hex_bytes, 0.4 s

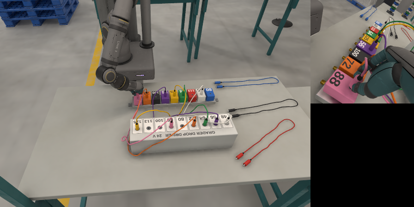R -94 660 705, -2 95 31, 100 0 6, 1, tips 9 30 104, 17 49 106, 6 37 53. Base. Camera 748, -1 72 69, 100 1 0

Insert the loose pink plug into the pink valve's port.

7E6806834800800800FFF80381E7E78067D47ED800800800800800800
